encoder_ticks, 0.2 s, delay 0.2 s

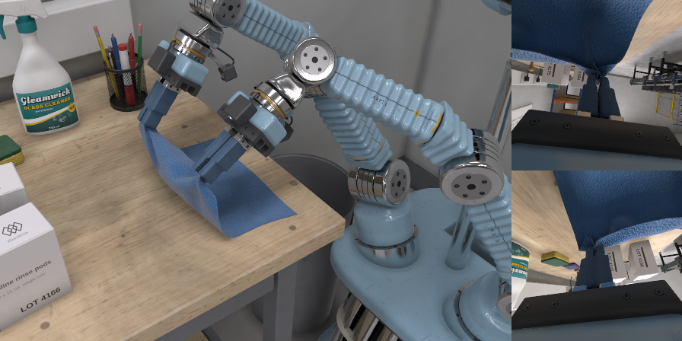R joints -10 20 10 39 -30 85 4, 595 -278 1015, 64 0 -77, 0 100 0, 3. L joints -57 41 -11 40 -47 71 43, 591 -103 1015, 85 0 -53, 0 100 0, 7. Torso joints 239. Camera 912 467 1529, -46 -64 -62, -81 58 1
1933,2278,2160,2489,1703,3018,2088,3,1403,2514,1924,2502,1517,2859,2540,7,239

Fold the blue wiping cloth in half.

1919,2202,2155,2614,1697,3018,2145,6,1417,2514,1961,2445,1583,2971,2475,5,238
